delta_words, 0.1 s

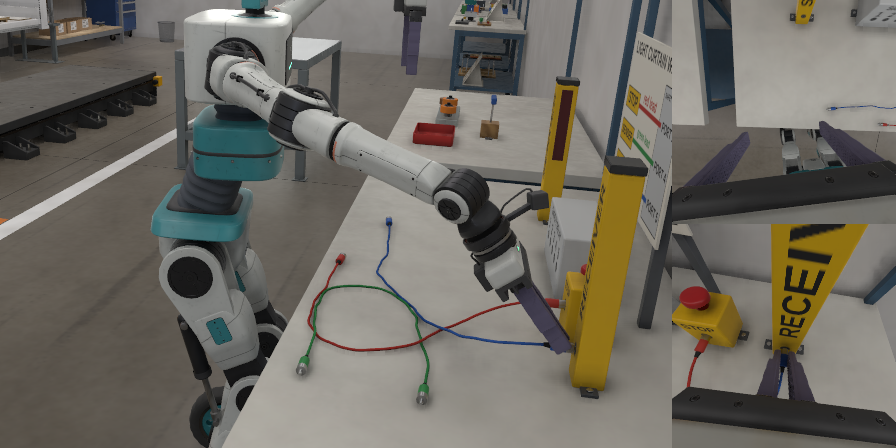R 347 511 965, 62 78 -10, -16 0 -99, 13. L 185 246 1808, 0 100 0, 0 0 -100, 128. Base. Camera 573, 2 34 94, 100 -5 0

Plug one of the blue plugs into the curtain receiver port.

R right 12 up 1 near 2 tipnear 1 cw 1 tipright 1 close 13 L right 2 down 1 near 1 tipaway 0 B500500500
